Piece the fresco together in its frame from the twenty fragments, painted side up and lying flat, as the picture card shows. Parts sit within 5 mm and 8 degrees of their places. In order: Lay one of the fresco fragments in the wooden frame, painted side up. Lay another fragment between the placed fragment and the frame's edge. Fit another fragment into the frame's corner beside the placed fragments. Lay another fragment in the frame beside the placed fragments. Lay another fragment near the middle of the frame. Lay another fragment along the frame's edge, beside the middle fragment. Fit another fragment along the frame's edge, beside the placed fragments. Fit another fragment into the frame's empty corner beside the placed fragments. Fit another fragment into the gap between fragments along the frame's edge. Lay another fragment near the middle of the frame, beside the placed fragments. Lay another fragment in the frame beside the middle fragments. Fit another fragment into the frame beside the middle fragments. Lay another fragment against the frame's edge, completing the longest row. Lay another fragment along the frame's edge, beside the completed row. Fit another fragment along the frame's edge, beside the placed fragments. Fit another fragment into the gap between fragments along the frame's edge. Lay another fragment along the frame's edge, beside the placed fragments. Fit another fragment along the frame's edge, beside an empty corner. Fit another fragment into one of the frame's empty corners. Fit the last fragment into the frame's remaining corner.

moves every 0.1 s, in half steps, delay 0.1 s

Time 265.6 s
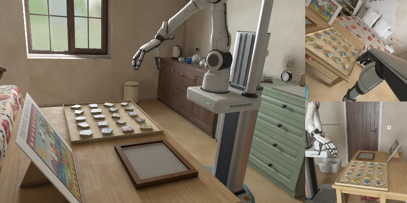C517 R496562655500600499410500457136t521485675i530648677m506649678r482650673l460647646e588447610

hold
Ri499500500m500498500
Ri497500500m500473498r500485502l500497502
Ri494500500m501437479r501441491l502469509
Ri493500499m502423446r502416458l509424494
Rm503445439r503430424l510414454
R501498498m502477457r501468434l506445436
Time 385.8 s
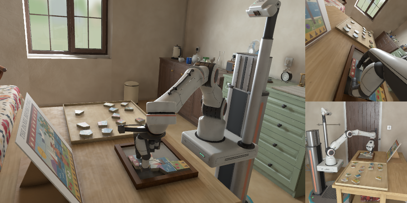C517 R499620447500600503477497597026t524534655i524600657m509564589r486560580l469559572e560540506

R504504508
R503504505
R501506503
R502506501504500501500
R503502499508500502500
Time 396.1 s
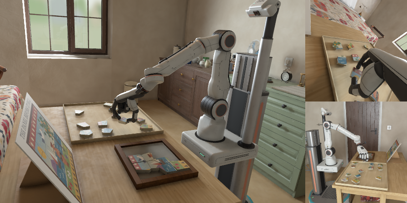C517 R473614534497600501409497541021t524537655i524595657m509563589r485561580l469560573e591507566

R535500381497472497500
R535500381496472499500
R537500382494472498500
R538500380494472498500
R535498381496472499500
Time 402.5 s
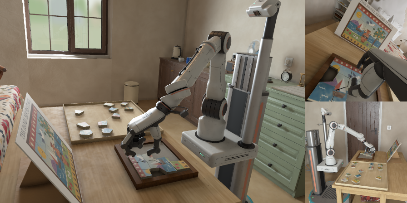C517 R497617465499600496403498475024t524534654i524598656m509561605r486557594l470555585e584508556

R476500631503514499500
R476500631503514499500
R475500628504514499500
R475500628504514501500
R475500628504514501500
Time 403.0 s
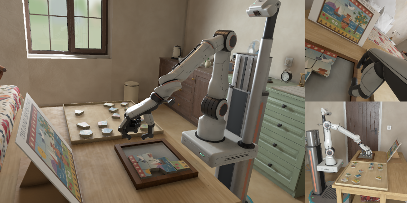C517 R489617500499600496401498487024t524534654i524598656m509561605r486557594l470555585e596507569

R474498630504514499500
R474498630504514499500
R474500630504514501500
R475500628504514501500
R474500630504516501500
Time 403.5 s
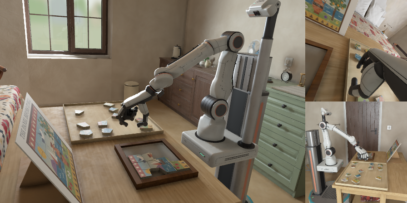C517 R483617531499600497400499498024t524534654i524598656m509561605r486557594l470555585e604507571

R474498630504516501500
R474498630506514500500
R473498632506514500500
R472498630504514501500
R472498630504514501500
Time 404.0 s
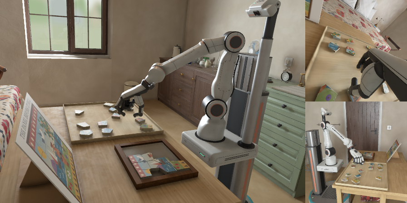C517 R474617569498600497401499513024t524534654i524598656m509561605r486557594l470555585e602507566

R474498630504514501500
R473500632504514501500
R474500630506514502500
R473500632506516502500
R474500630504516501500
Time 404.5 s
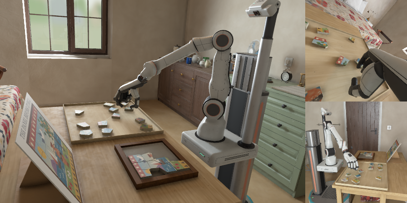C517 R468617601498600498403498524024t524534654i524598656m509561605r486557594l470555585e591507567

R475504626504514499500
R475510620504512499500
R479516602504512501500
R484516579503510503500
R488510551
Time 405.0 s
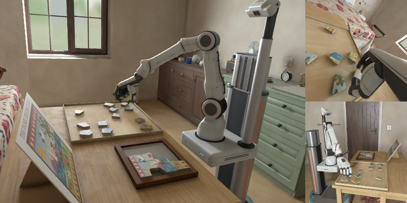C517 R461620634498600499407499536024t524534654i524598656m509561605r486557594l470555585e574509579

R494504527504502501500
R496502511504502501500
hold
hold
hold
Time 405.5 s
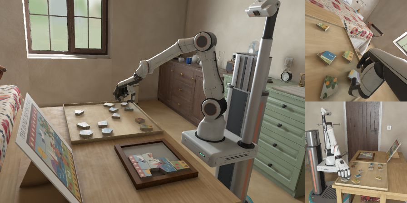C517 R460621638497600500407497537024t524534654i524598656m509561605r486557594l470555585e572510580

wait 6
R501500496
hold
hold
R503498499
hold
hold
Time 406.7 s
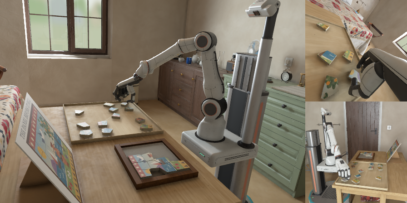C517 R460621637497600500407497537024t524534654i524598656m509561605r486557594l470555585e572510580

R502502501
R502506501
R502510501503500499500
R502512501
R502512501
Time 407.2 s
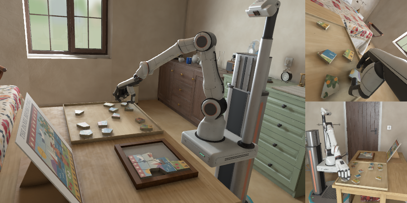C517 R460623638498600501407497537024t524534654i524598656m509561605r486557594l470555585e572510581

R502508501
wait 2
R501498498
hold
Rt500504500i500497500
R500500500t501506500i501495500
hold
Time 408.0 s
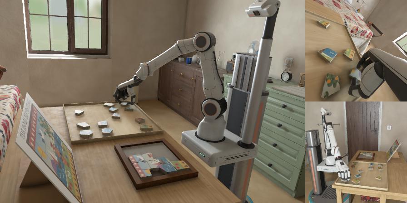C517 R460625638498600501407497537023t524535654i524598656m509561605r486557594l470555585e571510581

Ri500495500
Rt500498500i500499500
Rt500501499i501497499m500500498r500500498l501500498
Rm500500496r500500496l501500496
R503498499t500504499i500496499m500500496
R503494499i500496499m500500496r500501497l500501497
R501486498r499501498l500501498
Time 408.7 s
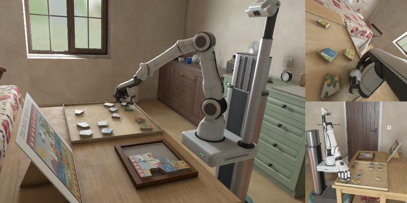C517 R460625638498600501407497537017t524539654i525593656m509562602r486557590l470556582e571510581

R500478500t500505499i501495499m500501498r499501498l500501498
R500474500i501495498m500501498r500501497l500500498
R503474499t501506498i501494498m500501497r500501497l500500498
R503476499t501507498i501493498m500500497r500501497l500501498
R500482500
